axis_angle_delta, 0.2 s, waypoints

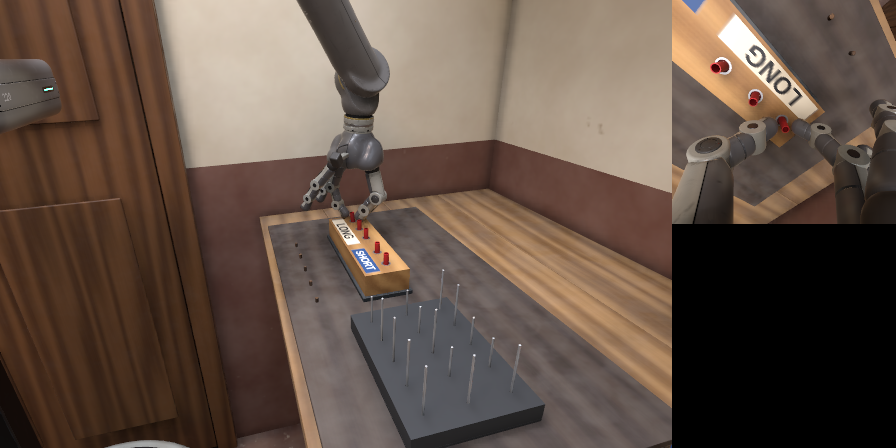R 643 180 81, -6 6 -100, -69 72 9, 15, tips 0 -19 175, 30 103 173, 0 19 178, -30 103 173. Camera 399 -584 397, 24 89 -40, 96 -27 -3

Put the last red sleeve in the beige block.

position: 0.0 0.0 -0.1; gripper: 2.4; thumb: 0.0 -0.8 0.2; index: 0.0 1.5 -1.0; middle: 0.0 0.2 0.0; ring: 0.0 1.9 -1.3
